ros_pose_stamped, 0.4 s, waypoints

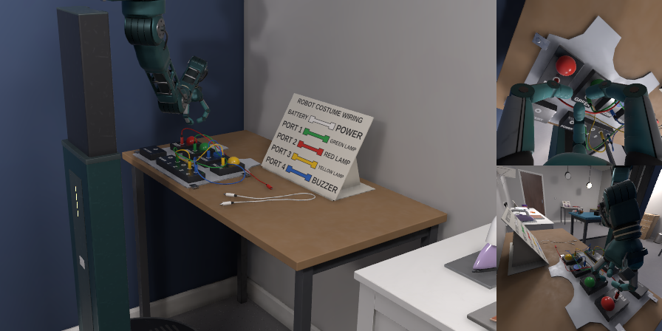R 424 352 115, 6 -11 -99, 15 -98 12, 23, tips 0 -20 136, 17 10 136, -17 10 136. Base. Camera -753 -1921 825, 50 80 -33, 85 -53 0
pose: {position: {x: 0.4238, y: 0.3517, z: 0.1155}, orientation: {x: 0.995, y: 0.075, z: 0.025, w: 0.059}}
gripper: {position: 0.0231}
thumb: {thumb_x: 0.0000, thumb_y: -0.0201, thumb_z: 0.1362}
index: {index_x: 0.0172, index_y: 0.0099, index_z: 0.1361}
middle: {middle_x: -0.0169, middle_y: 0.0098, middle_z: 0.1363}
base: {forward: 0.0000, left: 0.0000, turn_left: 0.000}

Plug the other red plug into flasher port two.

pose: {position: {x: 0.4742, y: 0.3139, z: 0.1085}, orientation: {x: 0.946, y: 0.303, z: 0.053, w: 0.104}}
gripper: {position: 0.0232}
thumb: {thumb_x: 0.0000, thumb_y: -0.0199, thumb_z: 0.1362}
index: {index_x: 0.0168, index_y: 0.0099, index_z: 0.1357}
middle: {middle_x: -0.0173, middle_y: 0.0097, middle_z: 0.1364}
base: {forward: 0.0002, left: 0.0000, turn_left: 0.000}
